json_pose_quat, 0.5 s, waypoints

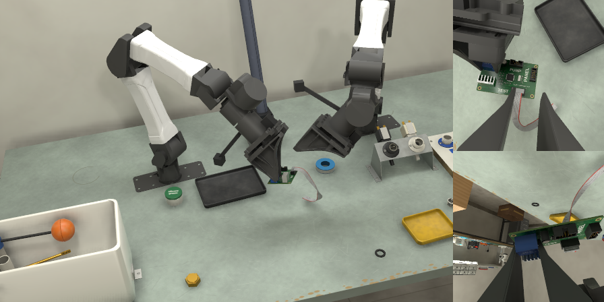R 339 -87 158, 59 51 -63, -79 55 -29, 20. L 302 -12 198, -9 -61 -79, -77 55 -34, 28. Camera 1252 -405 984, -77 18 -61, 28 96 -8
{"right": {"position": [0.339, -0.087, 0.158], "rotation": [0.424, -0.470, 0.771, 0.072], "gripper": 0.020}, "left": {"position": [0.302, -0.012, 0.198], "rotation": [0.177, 0.388, -0.862, 0.275], "gripper": 0.028}}

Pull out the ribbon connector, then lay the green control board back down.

{"right": {"position": [0.338, -0.087, 0.158], "rotation": [0.422, -0.471, 0.771, 0.072], "gripper": 0.010}, "left": {"position": [0.318, -0.033, 0.157], "rotation": [0.201, 0.396, -0.854, 0.272]}}
